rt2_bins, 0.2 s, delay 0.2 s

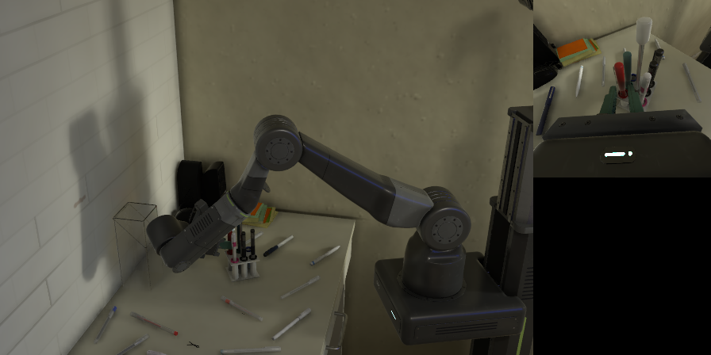R 555 -212 95, -66 -56 -50, -65 76 0, 20. Base. Camera 630 1256 977, -12 -90 -43, -99 13 -1

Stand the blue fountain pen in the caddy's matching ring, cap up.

0 138 121 130 157 97 136 210 128 128 128
